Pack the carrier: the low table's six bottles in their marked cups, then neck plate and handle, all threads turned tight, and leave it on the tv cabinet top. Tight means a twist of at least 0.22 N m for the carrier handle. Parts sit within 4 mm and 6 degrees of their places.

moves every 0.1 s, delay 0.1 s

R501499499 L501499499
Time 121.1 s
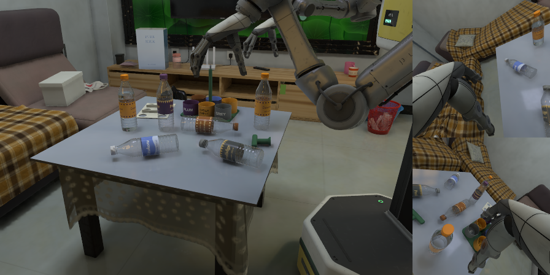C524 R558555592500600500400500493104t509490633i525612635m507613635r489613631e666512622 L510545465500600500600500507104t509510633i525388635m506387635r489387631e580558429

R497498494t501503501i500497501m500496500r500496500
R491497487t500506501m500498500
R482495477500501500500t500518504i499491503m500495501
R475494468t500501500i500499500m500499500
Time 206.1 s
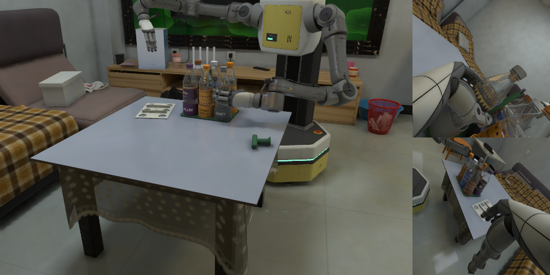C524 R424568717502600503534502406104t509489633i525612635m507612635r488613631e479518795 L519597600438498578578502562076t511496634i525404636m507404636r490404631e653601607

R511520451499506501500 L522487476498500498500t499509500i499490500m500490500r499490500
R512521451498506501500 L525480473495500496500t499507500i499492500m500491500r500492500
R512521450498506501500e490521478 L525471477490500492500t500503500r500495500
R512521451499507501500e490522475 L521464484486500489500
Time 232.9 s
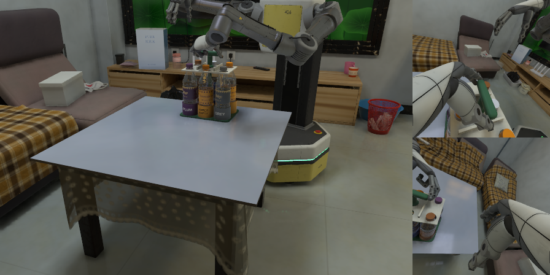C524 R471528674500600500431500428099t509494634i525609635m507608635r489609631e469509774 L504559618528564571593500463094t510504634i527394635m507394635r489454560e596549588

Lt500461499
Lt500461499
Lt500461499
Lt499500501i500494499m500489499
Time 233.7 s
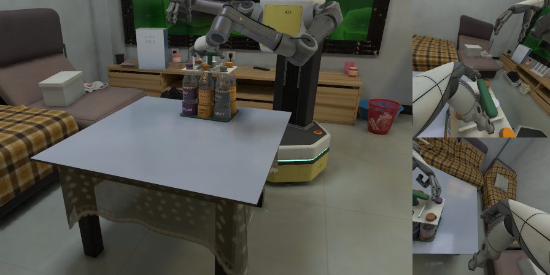C524 R471528674500600501431500428099t509494634i525609635m507608635r489609631e469509774 L504560617528564571593499463104t509508633i527380631m507379633r489454560e596549587

Lt499508497i499501501m500497501
Li499502501
Lt500501500i499500500
Lt500499500
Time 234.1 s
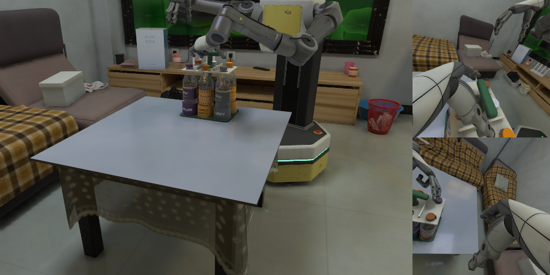C524 R471528674500600501431500428099t509494634i525609635m507608635r489609631e469509774 L504559618528564571593500464104t508517631i526377630m507374634r489454560e596549587

Lt500499501
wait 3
L500488496t501495502i500511505m500513502r500502508
L499476492500499500500
L499467492496495501500
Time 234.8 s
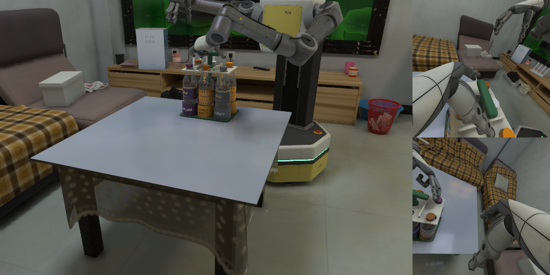C524 R471528674500600501431500428099t509494634i525609635m507608635r489609631e469509774 L504557616528564571593500464104t508513632i526382633m507381635r489455564e595546587

L500465493492490501500m500503500r500501505
L502467496487484501500
L503470500483479502500
L504473503482477502500r500500501
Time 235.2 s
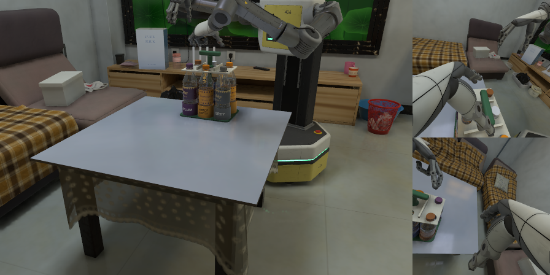C524 R471528674500600501431500428099t509494634i525609635m507608635r489609631e469509774 L503545614519572567597497476104t509511633i526389635m507387635r489457570e599541583

L504474504482478502500
L502476504482478502500
L500479506482478502500
L498483508482478502500
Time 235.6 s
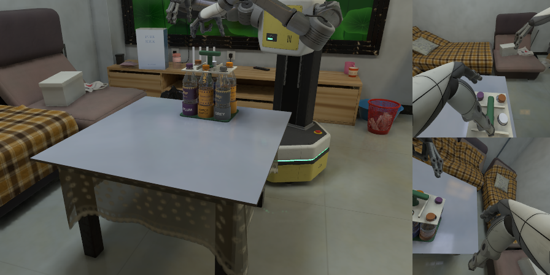C524 R471528674500600501431501428099t509494634i525609635m507608635r489609631e469509774 L503534614495589545599499513104t509510633i526389635m507387635r489457571e608529577

L495488509482478502500
L491493510481477503500
L489499512481477502500
L489506511482478502500
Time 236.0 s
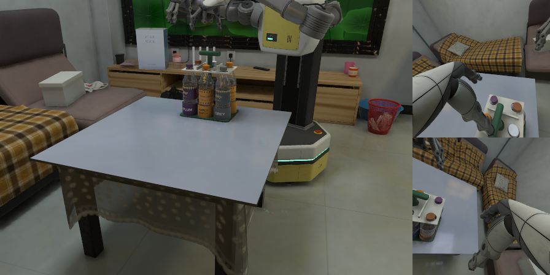C524 R471528674500600501431501428099t509494634i525609635m507608635r489609631e469509774 L500531616483596521591508540104t509510633i526389635m507387635r489457571e604522578

L490512511482478502500
L494519508483480502500
L497523506485483501500
L499525503491489500500
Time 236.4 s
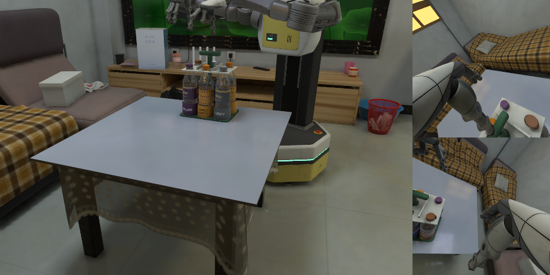C524 R471528674500600501431500428099t509494634i525609635m507608635r489609631e469509774 L495535619478597490575524562104t509510633i526389635m507387635r489457571e592518585

L500520501496495500500e493507505
L501512500499498500500
hold
hold
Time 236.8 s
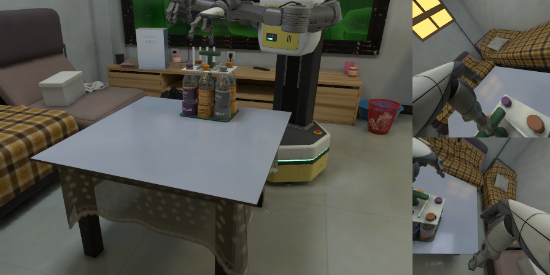C524 R471528674500600501431500428099t509494634i525609635m507608635r489609631e469509774 L495543619479596480568530567104t509510633i526389635m507387635r489457571e588521588

hold
L502515501
L504529501499500499500
L514527494
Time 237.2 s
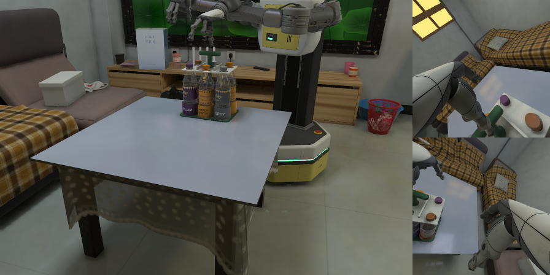C524 R471528674500600500431500428099t509494634i525609635m507608635r489609631e469509774 L495547620479596480568529567104t509510633i526389635m507387635r489457571e588522588

L523513485
L522504475e528504482
L512501469e526499484
L497499468
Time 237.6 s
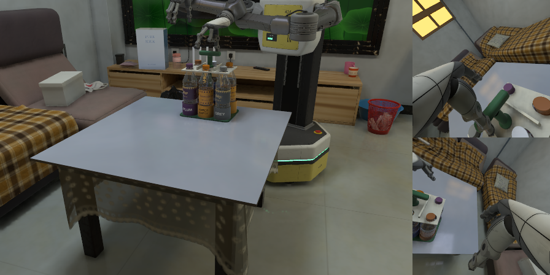C524 R471528674500600500431500428099t509494634i525609635m507608635r489609631e469508774 L502553612479595479568530567104t509511633i526389635m507387635r489457571e595527583

L485499470500500500500
L475499479t500498501
L469499491
L469499506
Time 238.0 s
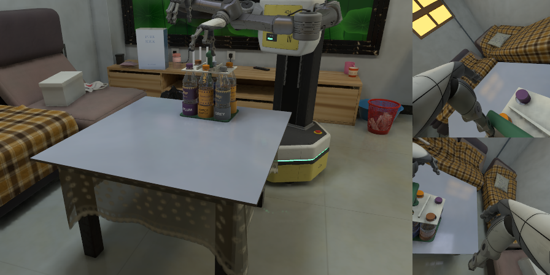C524 R471528674500600501431500428099t509494634i525609635m507608635r489609631e469509774 L495553602480596479568529567104t508512632i526389635m507387635r489457571e598527582

L472499517t500496501e473497518
L482499527e476497517
L493499533e480499515
L508499533e489504509
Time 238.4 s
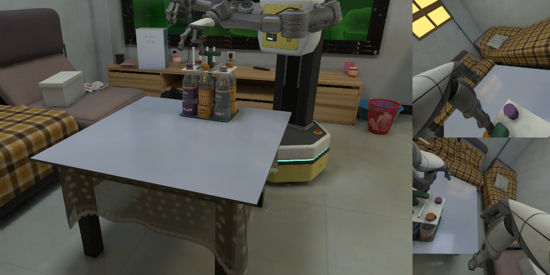C524 R471528674500600501431500428099t509494634i525609635m507608635r489609631e469508774 L485553610480596479568529567104t509508634i526389635m507387635r489457571e588525588

L519499529e498504502
L529499518t500503499e508504494
L534500508e515505489
L533499493t499504498e521504485
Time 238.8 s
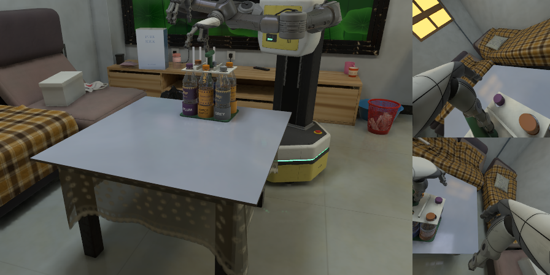C524 R471528674500600500431501428099t509494634i525609635m507608635r489609631e469509774 L493553620479595479568530567103t509507634i526389635m507387635r489457571e587526590

L529499482t499504498e525502483
L519500472e525501484
L508499467t500502499e521499487
L493499468t500503499e512500493
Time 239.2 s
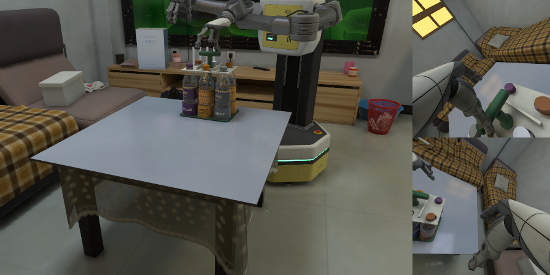C524 R471528674500600500431500428099t509494634i525609635m507608635r489609631e469508774 L502553612479595479568530567104t509512632i526389635m507387635r489457571e596528583

L482499473e502500499
L473499483e489496506
L469500495
L469499509
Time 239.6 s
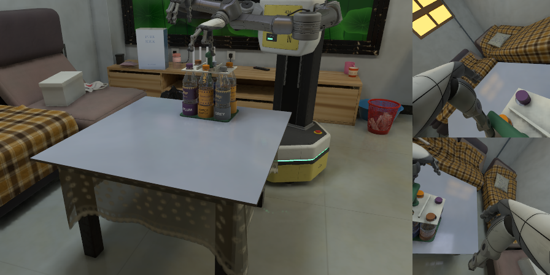C524 R471528674500600501431500428099t509494634i525609635m507608635r489609631e469509774 L494554602480596479568529567104t508515630i526389635m507387635r489457571e598526582

L474499520
L485499530
L497499534
L511499532e491500507
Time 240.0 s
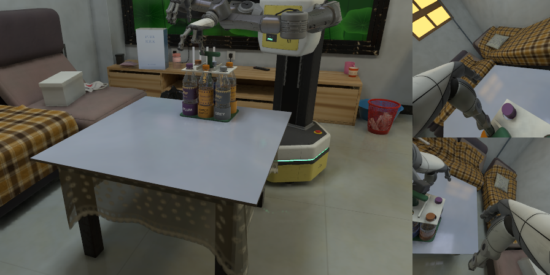C524 R471528674500600501431501428099t509494634i525609635m507608635r489609631e469509774 L485554613480596479568529567104t508513631i526389635m507387635r489457571e586527590

L522499526
L531499515
L535499504
L533500490
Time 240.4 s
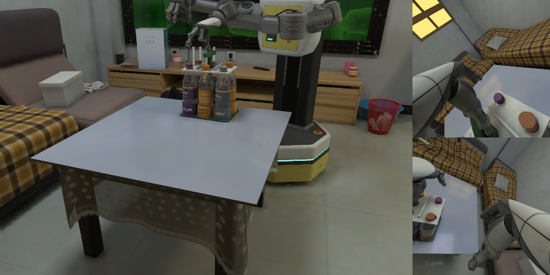C524 R471528674500600500431500428099t509494634i525609635m507608635r489609631e469509774 L494553620479595479568530567104t509512631i526389635m507387635r489457571e587527589

L526499478
L515499470e527499483
L504499467
L490500469
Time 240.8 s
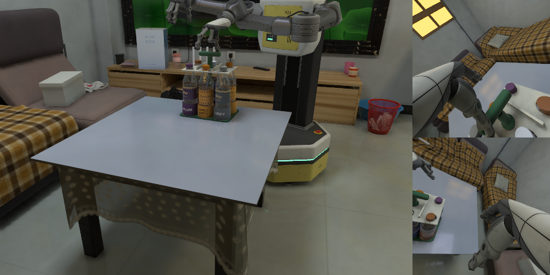C524 R471528674500600500431500428099t509494634i525609635m507608635r489609631e469509774 L502553611479595479568530567104t508514631i526389635m507387635r489457571e597528583

L479500475
L471499486
L468499498
L471499513e473495517
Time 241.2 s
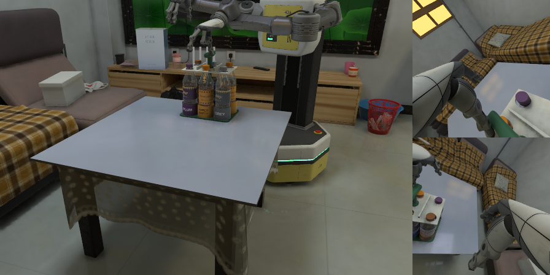C524 R471528674500600501431500428099t509494634i525609635m507608635r489609631e469509774 L493554602480596479568529567104t508515630i526389635m507387635r489457571e597528583

L477499524
L488499531
L500499534
L515499531
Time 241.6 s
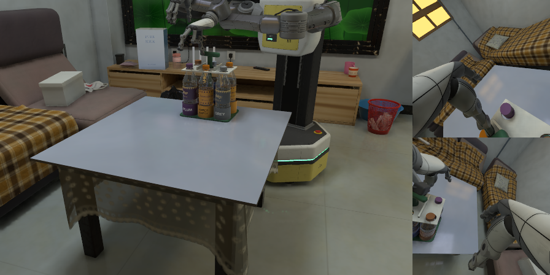C524 R471528674500600501431500428099t509494634i525609635m507608635r489609631e469509774 L484554612480596479568529567104t508513631i526389635m507387635r489457571e587526589

L525499524t500501499
L532499511e512503491
L535499499e519502486
L532499486e524502483
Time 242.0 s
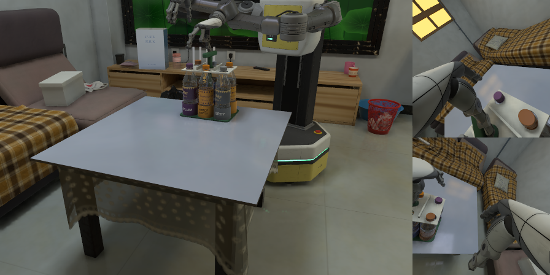C524 R471528674500600500431500428099t509494634i525609635m507608635r489609631e469508774 L496554619479595479568530567104t509512631i526389635m507387635r489457571e590528587

L524500476e527501482
L512499468
L500499466t500501500
L487499470
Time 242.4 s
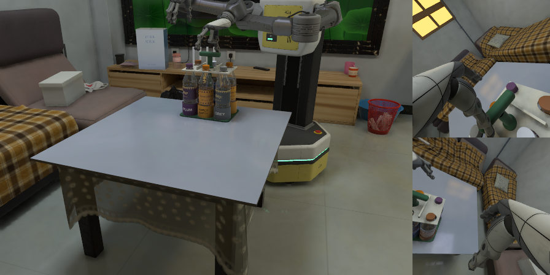C524 R471528674500600500431500428099t509494634i525609635m507608635r489609631e469509774 L502554609479595479568530567104t508514630i526389635m507387635r489457571e598528582

L476499478
L469499490
L468500502e475496515
L473500516
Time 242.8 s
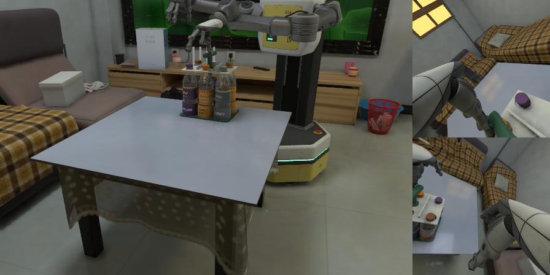C524 R471528674500600501431500428099t509494634i525609635m507608635r489609631e469509774 L491554602480596479568529567104t508516630i526389635m507387635r489457571e596528583

L480499526
L492499533
L504499534
L518499530e497503503
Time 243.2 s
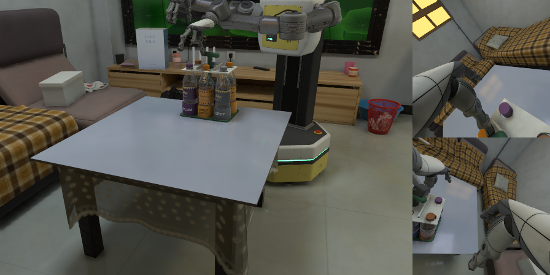C524 R471528674500600501431501428099t509494634i525609635m507608635r489609631e469509774 L485554613480596479568529567104t509513631i526389635m507387635r489457571e586527590

L528499521e504502497
L533499508e513502490
L534499495e522504484
L529499482e526503482
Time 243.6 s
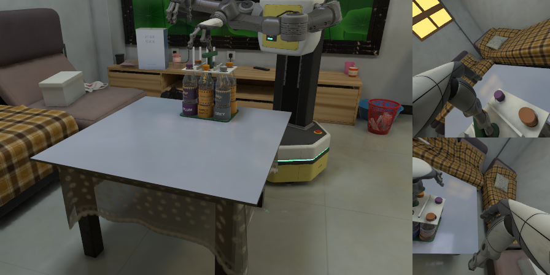C524 R471528674500600500431500428099t509494634i525609635m507608635r489609631e469509774 L497554619479595479568530567104t509512631i526389635m507387635r489457571e590529587

L522499475e526501483
L512499476
L505498482
L502489492
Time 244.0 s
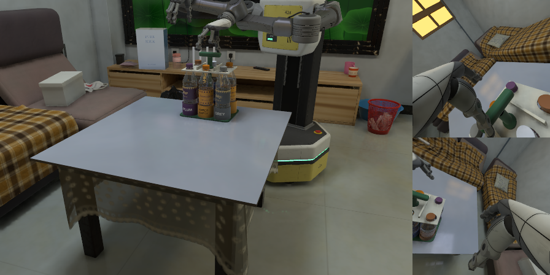C524 R471528674500600500431500428099t509494634i525609635m507608635r489609631e469509774 L503554610479596479568530567104t508515630i526389635m507387635r489457571e599529582

L501480500
L501475502
L501476502t500497502
L501485501t500496502
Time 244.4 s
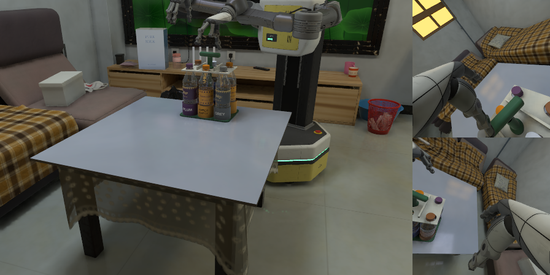C524 R471528674500600501431500428099t509494634i525609635m507608635r489609631e469509774 L503546610479596479568529567104t508514631i526389635m507387635r489457571e598524582

hold
L502499500t500498501
hold
L501498501501500500500t500498501i500501500m500502500
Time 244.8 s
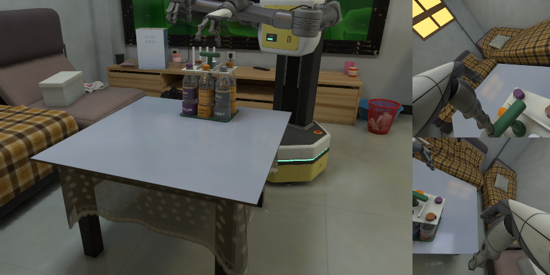C524 R471528674500600501431500428099t509494634i525609635m507608635r489609631e469509774 L503544610479596479568530567104t509510633i526389635m507387635r489457571e598523582

L501494504503497498500t501496501i500504500m500505500
L502490508506493495500t501492501i500506500m500509500e486488507
L503493514510488493500t502490500i500506499m500510500e483477511
L503501518513485491500t502490499m500511500e482470513
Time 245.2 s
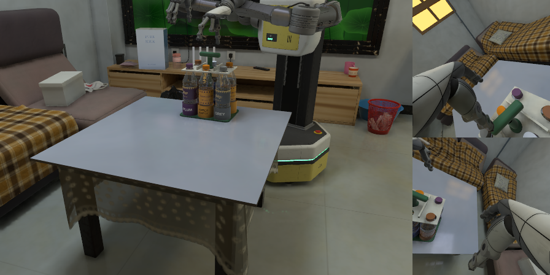C524 R471528674500600501431500428099t509494634i525609635m507608635r489609631e469509774 L503542613487598486563520575089t510501634i525398637m507396635r489457571e593519584

L504511517513485491500t501491499i500505499m500511500e483478513
L503517513511487492500t501491500i500507500m500511500e486487511
L503521507507491495500t501491501i500510500m500511500e493491506
L502517503503496497500t502490501i500511500m500511500e498489503
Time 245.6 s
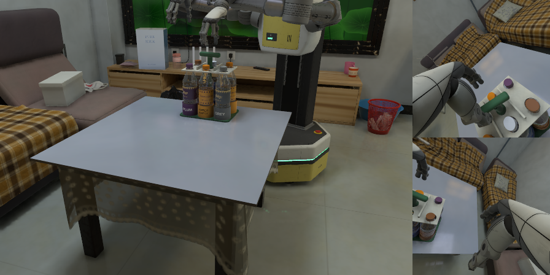C524 R471528674500600501431500428099t509494634i525609635m507608635r489609631e469508774 L505548619499600499550502587069t512491634i525404636m507408635r489457571e589512588

L501509501t502490500i500510500m500505500e500493501
Lt500498500i500504500m500505500e501496500
Lt500498500i500504500
Lt500499500i500502500m500501500
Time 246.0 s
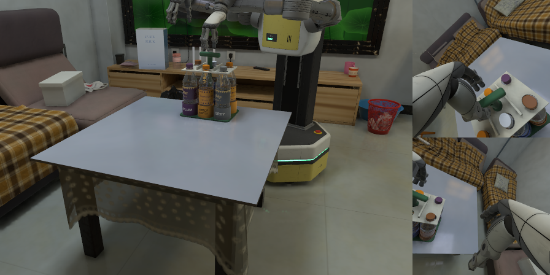C524 R471528674500600501431500428099t509494634i525609635m507608635r489609631e469509774 L505552620500600500548500588051t513483634i525415636m507417635r489457571e589509589

Lt501487498i500507499m500505499r500500498
L502501500t500498500i500503500m500502500r500500501
L502507500t500498500i500505500m500505500r500500501e500499500
L501514500500499500500t500498500i500504500m500504500r500500501e501494500
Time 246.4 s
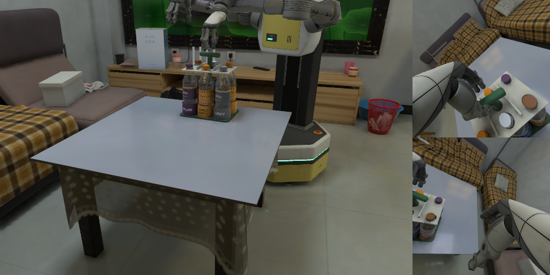C524 R471528674500600501431500428099t509494634i525609635m507608635r489609631e469509774 L505553620500600500548500587041t514478634i525420636m506421635r489457572e589509588

L501518500t501496500i500505500m500504500e500499500
L501518500500499501500i500505500m500504500e499506500
L501515500t500497500i500505500m500504500e499511499
L502511500t501497500i500505500m500504500e499508500
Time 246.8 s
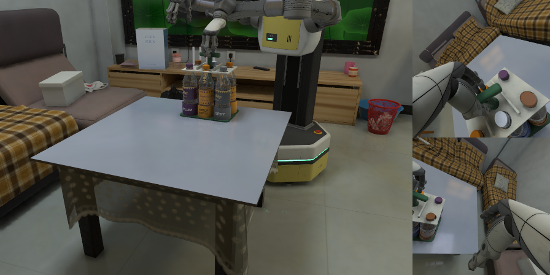C524 R471528674500600501431500428099t509494634i525609635m507608635r489609631e469509774 L505559620500600500547500588032t515474634i525426636m506426635r489457572e589509588

L502506501t501497500i500505500m500504500e499505500
Lt501497500i500505500m500504500
Lt501497500i500505500m500504500
Lt501496500i500501500m500504500
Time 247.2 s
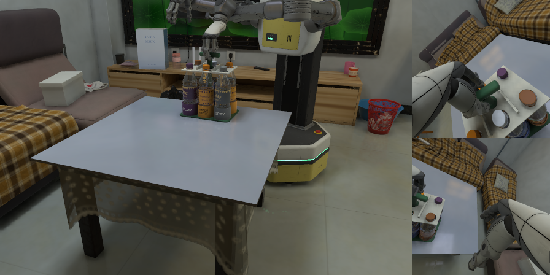C524 R471528674500600501431500428099t509494634i525609635m507608635r489609631e469508774 L505562620500600500547500588022t515470634i525432636m506431635r489457572e589511588

Lm500499500
Lt501497501
Lt501497501
Lt501496500
Li500503499m500501499
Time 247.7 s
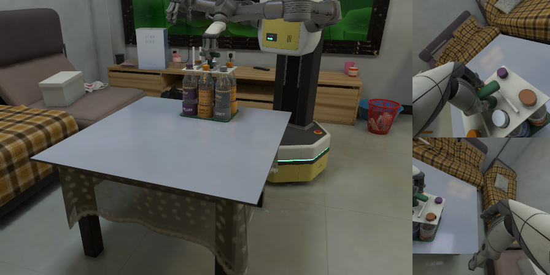C524 R471528674500600501431500428099t509494634i525609635m507608635r489609631e469508774 L505562620500600500547500588019t516466635i525431636m506430635r489457572e589511588

Lt502483494i499510497m500508497r500500498
Lt503469487i498517494m500515494r500500497
Lt505461481i497521492m499518492r500500497
Lt505462481r500500497
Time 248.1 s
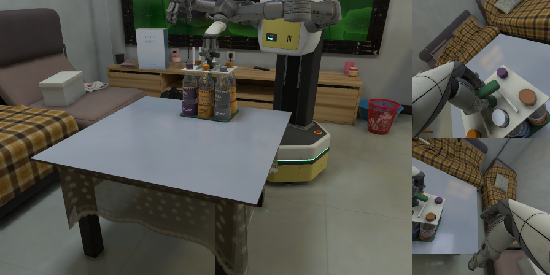C524 R471528674500600501431500428099t509494634i525609635m507608635r489609631e469509774 L505562620500600500547500588014t516463634i526433635m507433634r489457569e589511588

Lt505462481m499517492r500500497
Lt504463481i496521492r500500497
Lt504463482r500500497
L501498499499502500500t504463482r500499497
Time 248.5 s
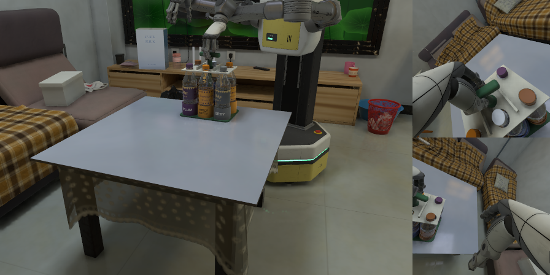C524 R471528674500600501431500428099t509494634i525609635m507608635r489609631e469508774 L505562620500600500547500588013t516463634i527434635m507433634r489457565e589511588

L500499499499511500500t504463481r500499497
L500501500500523500500t504463481r500499497
L501503500500535500500t504463481r500499498
L502504500500544501500t504463481
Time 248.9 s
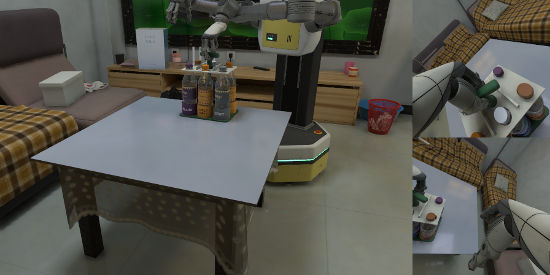C524 R471528674500600500431500428099t509494634i525609635m507608635r489609631e469508774 L505562620501600500570499571013t516462634i527434635m507433634r489455561e595512584

L502506500500548501500t504463482r500498499
L501505500500548500500t504464482
L501505501500542500500t504464482
L501504501501536500500t504464482
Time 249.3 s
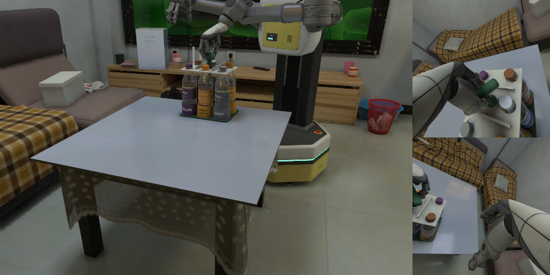C524 R471528674500600500431500428099t509494634i525609635m507608635r489609631e469509774 L505562619500600499598500521013t517462633i527433635m507434634r489453560e605514578

L501504501501526500500t504464482
L502504501501516501500t504464482i496522491m499515493
L502504502500508501500t504464482
L502504501500504500500t504464482
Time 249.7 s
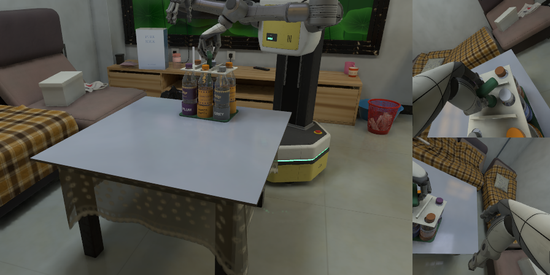C524 R471528674500600500431500428099t509494634i525609635m507608635r489609631e469509774 L505563619500600500600500490012t517462633i527432636m506434634r489453560e610514576

Lt504464483
Lt504465483
R501499501500501500500 L502503501t504465483
R500499508500505500500 L505501501t504465482i495523490
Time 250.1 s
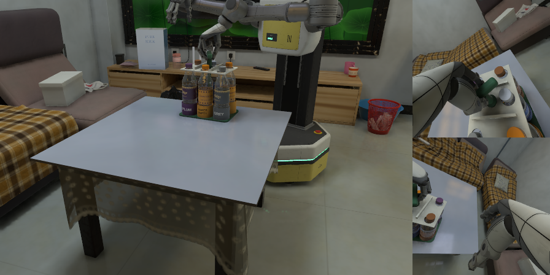C524 R471528674500600500431500428099t509494634i525609635m507608635r489609631e469508774 L505563620500600500599500490012t517462633i527432636m506434634r489453560e609513576

R498498517500511500500 L509496502t504465483
R496498527500517500500 L514488502t504465483i496524490
R495497534500522501500 L516479502t504465483
R495497539500525501500 L512470501t504465483
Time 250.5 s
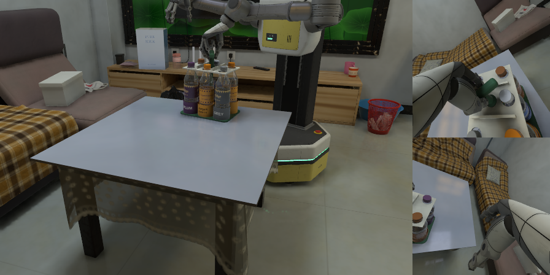C524 R469528684500600500417500445099t509494634i525609635m507608635r489609631e474504783 L509560620500600500599500489013t516463634i526434635m506434634r489453560e613512575

R494497541500526500500 L506465499t504463482i496522491
R494498541500526500500 L496462497t504462481i496519492
R494498540501525500500 L487466494t504461480
R494498537501523500500 L481473493t504462481
